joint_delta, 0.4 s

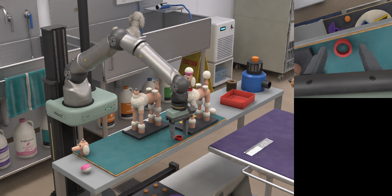R joints -4 49 -1 68 1 62 13, 689 41 34, 0 0 -100, -17 -98 0, 59. Torso joints 484. Base. Camera 1759 -1241 867, -65 66 -37, 72 70 -1

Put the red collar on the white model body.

R500507500504500489500500 B500500500
